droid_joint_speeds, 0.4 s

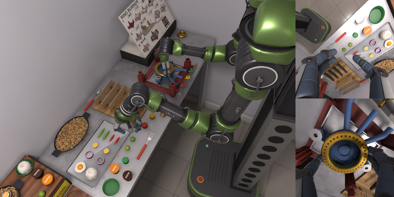R joints -8 -1 100 -37 -82 -113, 493 -231 943, 1 0 -100, -51 86 0, 107, tips 0 -63 146, 12 61 147, -12 62 147. L joints 4 1 119 -19 -85 -155, 502 283 1073, 0 0 -100, 84 55 0, 39, tips 0 28 145, 12 -28 146, -12 -27 147. Torso joints 786. Base. Camera 180 736 2011, 25 -54 -80, -95 -31 -9

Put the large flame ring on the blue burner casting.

[0.01, -0.01, 0.00, 0.00, 0.01, 0.00, 0.27, 0.000, 0.000, 0.000, 0.000, 0.000, 0.000, 0.000, 0.000, 0.000, 0.00, 0.00, 0.00, 0.00, 0.00, 0.00, 0.69, 0.000, 0.000, 0.000, 0.000, 0.000, 0.000, 0.000, 0.000, 0.000, 0.000, 0.000, 0.000, 0.000]
